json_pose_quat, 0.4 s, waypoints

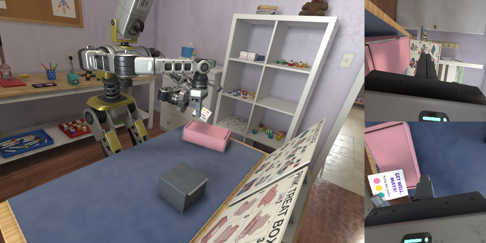R 559 -57 181, 8 2 -100, 17 -98 0, 0. L 505 78 168, 95 28 -13, 17 -13 98, 0. Base. Camera 891 -786 494, -45 80 -41, 84 53 11
{"right": {"position": [0.559, -0.057, 0.181], "rotation": [0.006, -0.995, -0.088, -0.042], "gripper": 0.000}, "left": {"position": [0.505, 0.078, 0.168], "rotation": [0.348, 0.499, 0.562, 0.561], "gripper": 0.000}, "base": [0.000, 0.000, 0.000]}

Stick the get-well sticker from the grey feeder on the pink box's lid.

{"right": {"position": [0.560, -0.021, 0.161]}, "left": {"position": [0.518, 0.075, 0.143], "rotation": [0.356, 0.507, 0.555, 0.556]}}
